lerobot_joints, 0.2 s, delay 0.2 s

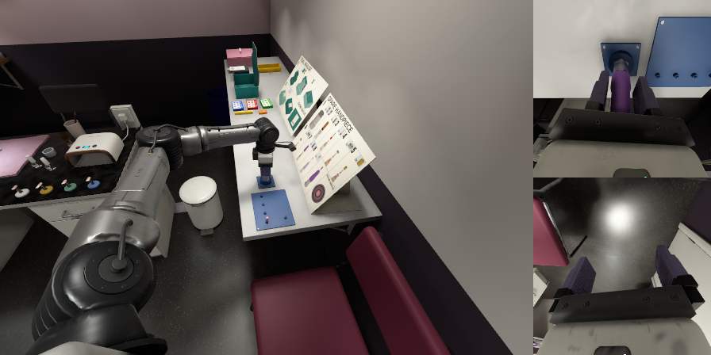R joints 23 62 -32 103 64 -90 26, 443 -438 21, 0 0 -100, 0 -100 0, 94. L joints 48 77 -57 79 83 -81 -26, 451 627 80, 0 0 -100, -44 -90 0, 39. Torso joints 312. Base. Head 65 46. Camera 194 73 662, 30 63 -72, 91 -43 0
{"right_j1.pos": 23.1, "right_j2.pos": 62.1, "right_j3.pos": -31.9, "right_j4.pos": 103.3, "right_j5.pos": 63.8, "right_j6.pos": -90.4, "right_j7.pos": 26.3, "right_grip.pos": 100, "left_j1.pos": 47.8, "left_j2.pos": 77.4, "left_j3.pos": -56.5, "left_j4.pos": 79.1, "left_j5.pos": 83.3, "left_j6.pos": -80.7, "left_j7.pos": -26.2, "left_grip.pos": 42, "t1.pos": 311.6, "forward.pos": 0.0, "left.pos": 0.0, "turn_left.pos": 0.0, "pan.pos": 64.8, "tilt.pos": 46.0}

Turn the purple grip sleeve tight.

{"right_j1.pos": 23.2, "right_j2.pos": 62.1, "right_j3.pos": -31.8, "right_j4.pos": 103.3, "right_j5.pos": 63.8, "right_j6.pos": -90.5, "right_j7.pos": 26.3, "right_grip.pos": 100, "left_j1.pos": 47.7, "left_j2.pos": 77.2, "left_j3.pos": -56.1, "left_j4.pos": 78.8, "left_j5.pos": 83.1, "left_j6.pos": -81.3, "left_j7.pos": 27.1, "left_grip.pos": 42, "t1.pos": 311.2, "forward.pos": -0.2, "left.pos": 0.0, "turn_left.pos": 0.0, "pan.pos": 64.8, "tilt.pos": 46.0}
